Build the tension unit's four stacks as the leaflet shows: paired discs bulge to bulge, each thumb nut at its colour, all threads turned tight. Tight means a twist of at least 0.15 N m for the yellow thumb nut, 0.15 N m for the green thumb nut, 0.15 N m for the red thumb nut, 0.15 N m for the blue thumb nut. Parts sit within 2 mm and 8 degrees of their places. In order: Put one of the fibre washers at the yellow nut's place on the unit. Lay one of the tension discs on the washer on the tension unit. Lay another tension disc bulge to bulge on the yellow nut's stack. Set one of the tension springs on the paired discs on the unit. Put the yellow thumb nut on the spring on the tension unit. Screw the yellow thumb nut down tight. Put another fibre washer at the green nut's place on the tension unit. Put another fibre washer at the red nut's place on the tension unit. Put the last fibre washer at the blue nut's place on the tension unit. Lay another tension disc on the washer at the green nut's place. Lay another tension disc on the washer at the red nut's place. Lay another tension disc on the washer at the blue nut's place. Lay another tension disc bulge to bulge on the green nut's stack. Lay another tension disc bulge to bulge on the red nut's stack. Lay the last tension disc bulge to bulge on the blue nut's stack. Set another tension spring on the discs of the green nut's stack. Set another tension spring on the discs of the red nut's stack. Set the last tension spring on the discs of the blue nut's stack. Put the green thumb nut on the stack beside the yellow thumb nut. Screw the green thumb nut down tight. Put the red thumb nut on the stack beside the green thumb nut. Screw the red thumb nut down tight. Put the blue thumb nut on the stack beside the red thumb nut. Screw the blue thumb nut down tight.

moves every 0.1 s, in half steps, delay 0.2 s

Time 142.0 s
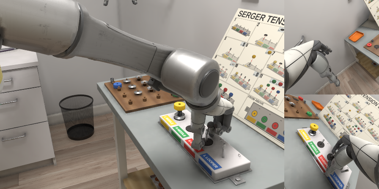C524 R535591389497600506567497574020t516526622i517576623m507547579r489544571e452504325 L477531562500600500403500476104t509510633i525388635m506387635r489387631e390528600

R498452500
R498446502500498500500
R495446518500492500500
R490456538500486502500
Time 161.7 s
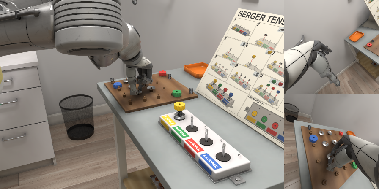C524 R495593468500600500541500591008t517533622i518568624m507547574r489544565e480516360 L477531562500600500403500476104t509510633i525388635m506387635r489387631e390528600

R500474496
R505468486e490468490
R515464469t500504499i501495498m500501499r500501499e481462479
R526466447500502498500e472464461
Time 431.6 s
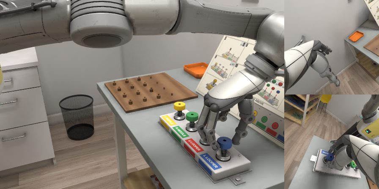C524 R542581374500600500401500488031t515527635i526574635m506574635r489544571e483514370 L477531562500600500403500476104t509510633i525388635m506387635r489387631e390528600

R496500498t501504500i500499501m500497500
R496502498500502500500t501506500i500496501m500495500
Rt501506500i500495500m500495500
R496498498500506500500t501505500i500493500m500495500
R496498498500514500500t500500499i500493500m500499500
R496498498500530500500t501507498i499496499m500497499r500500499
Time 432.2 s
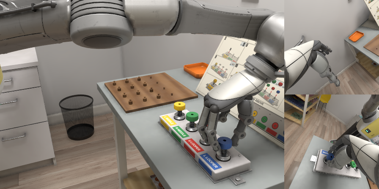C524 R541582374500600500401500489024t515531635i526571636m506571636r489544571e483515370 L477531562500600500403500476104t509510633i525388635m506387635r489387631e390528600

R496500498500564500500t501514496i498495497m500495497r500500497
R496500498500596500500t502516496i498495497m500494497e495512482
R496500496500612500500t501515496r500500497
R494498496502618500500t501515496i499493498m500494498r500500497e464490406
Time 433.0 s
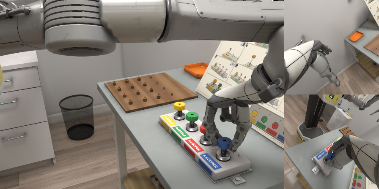C524 R541582374499600499440500580020t516532634i526568635m506569635r489544566e476514351 L477532562500600500403500476104t509510633i525388635m506387635r489387631e390528600

R494498500502618498500t501517495i498491497r500501497
R494498498500616498500t501517495e421448439
R496498498500600498500t501516495r499501498
R496498500502584496500t501516495e459450486
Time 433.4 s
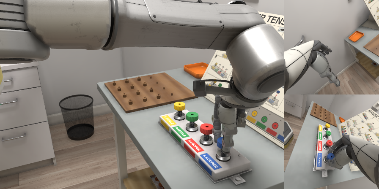C524 R541582374499600499519501598019t516533634i527569636m507569635r489545562e459508330 L477531562500600500403500476104t509510633i525388635m506387635r489387631e390528600

R496498500500574496500t501516495r500501499
R496498500500568496500t501516495
R496498500500562498500t501515495e490472506
R494498500500558498500t501516495e494504492
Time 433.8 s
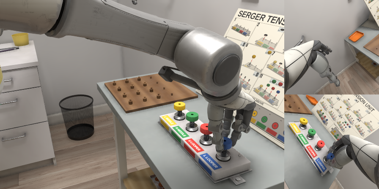C524 R541582374499600499574501567019t516534634i527569636m507570635r489546560e449497325 L477531562500600500403500476104t509510633i525388635m506387635r489387631e390528600

R496500500500558498500t501515495e497528482
R496500500500574498500t501515495e507544484
R496498500500598498500t501515495
R498498500500612498500t501515495
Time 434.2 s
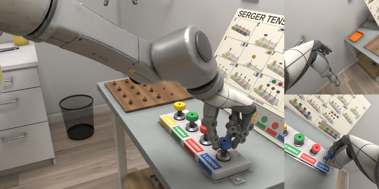C524 R541582374499600500593501536019t516534634i527569636m507570635r489546560e446496324 L478532562500600500403500476104t509510633i525388635m506387635r489387631e390528600

R498498502498616500500t501515496i497489497
R498498500498618500500t501516495
R498498500498618500500t501516495i498490497e578492591
R498498498496618502500t501516495
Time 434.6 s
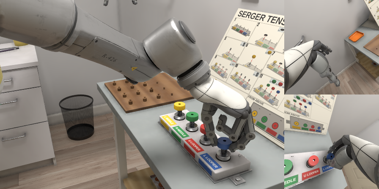C524 R541582374500600501591501459020t516533634i527569635m507569635r489546560e453500328 L477531562500600500403500476104t509510633i525388635m506387635r489387631e390528600

R498498498496618502500t501517495e573498605
R498498498498618502500t501517495
R496498498498616502500t501517495i498492498e559510602
R496498500498590502500t501517495
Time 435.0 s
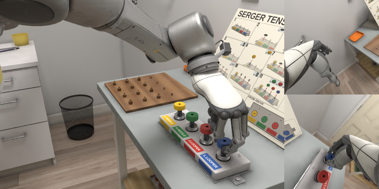C524 R541582374500600501531501405020t516532634i526568635m507568635r489546560e467499346 L477532562500600500403500476104t509510633i525388635m506387635r489387631e390528600

R496496500498556502500t501518495m500494498
R496498498498524502500t501517495i498491497
R496498498498508500500t501517495
Rt501517495
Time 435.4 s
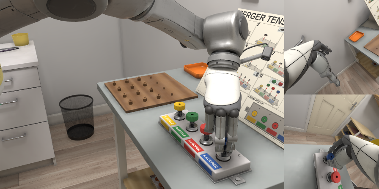C524 R541582374500600501468501405020t516533634i526569636m507568635r489546560e475500359 L478532562500600500403500476104t509510633i525388635m506387635r489387631e390528600

Rt501517494
Rt501516496i498492498
R496498498500496500500t500507498i499496499m500497499
R496498498500490500500t500499500i500501500m500501500
R496498500500478500500
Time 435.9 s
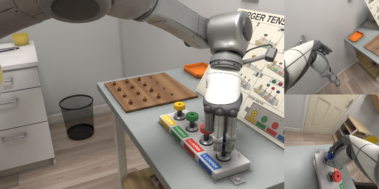C524 R541582374500600500464500407020t516533634i526568635m507569635r489546560e476501361 L477532562500600500403500476104t509510633i525388635m506387635r489387631e390528600

R496498500502462500500i500501500m500501500
R498498498502432500500t500499500i500501500m500501500e478484463
R498498498500404500500t500498500i500501500m500502500
R496498498500388500500t499496500i500504500m500505500
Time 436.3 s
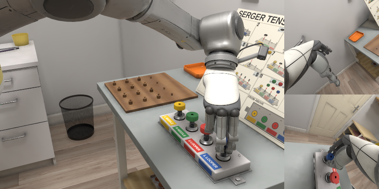C524 R541582374500600500482500402023t515531634i527571636m507570635r489546560e475500358 L477532562500600500403500476104t509510633i525388635m506387635r489387631e390528600

R496498498502382500500i500503500m500503500e442498410
R496498498502380500500t500498500r500498504
R496498500502380498500i499501500r500499506
R496500500502380498500t500501500i499500500r500499506e430516415
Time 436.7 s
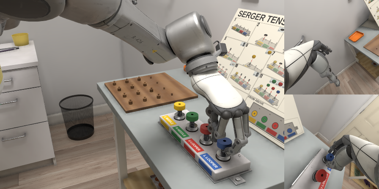C524 R541582374499600500547500412031t515527634i527574636m507574635r489546560e465497343 L477531562500600500403500476104t509510633i525388635m506387635r489387631e390528600

R496500498504380498500r500499506
R496496498504388500500r500499505
R498496498502400500500r500499504e465504470
R500496498502408498500
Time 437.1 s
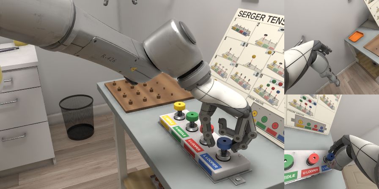C524 R541582374499600499599501486030t515527634i526574636m507574635r489544568e451500326 L477531562500600500403500476104t509510633i525388635m506387635r489387631e390528600

R500496498502418498500
R500496498502426498500
R500496500502430498500e516524501
R498496500502426500500e524552497
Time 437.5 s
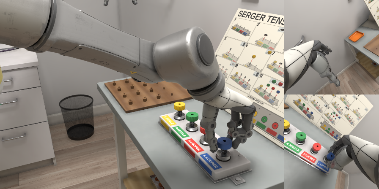C524 R541582374499600499589501546030t515527634i526574636m507574635r489543571e446499322 L477531562500600500403500476104t509510633i525388635m506387635r489387631e390528600

R498498498500418502500e532568501
R498498500502410502500
R498498500502400502500
R498498502502390500500
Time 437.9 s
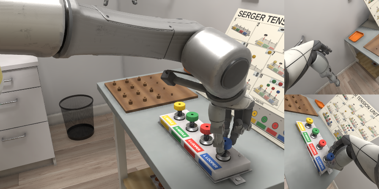C524 R541582374500600499552501585030t515527634i526574636m507574635r489543571e450507322 L477531562500600500403500476104t509510633i525388635m506387635r489387631e390528600

R498498502500382500500e594548588
R498500502498380502500
R498498502498382502500e594536624
R496500500498384502500e584524632
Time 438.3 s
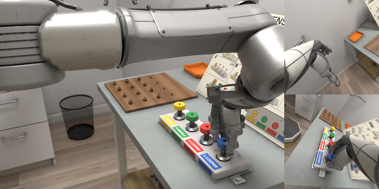C524 R541582374501600501478499598030t515527634i526574636m507574635r489543571e464517332 L477531562500600500403500476104t509510633i525388635m506387635r489387631e390528600

R496498500496396502500
R496498500494410502500e545510604
R496498500494418502500e534488601
R496496500496410500500e528466595
